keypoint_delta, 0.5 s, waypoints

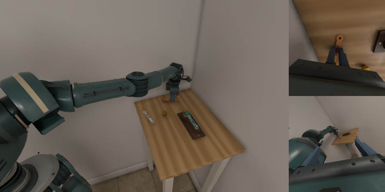R -347 266 -78, 63 12 77, 70 33 -63, 110. L 121 616 688, -5 100 0, -7 0 -100, 13. Base. Camera 631, -5 64 76, 100 8 0

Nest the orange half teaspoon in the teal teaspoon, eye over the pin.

L509446470497499507507500494 B500500500
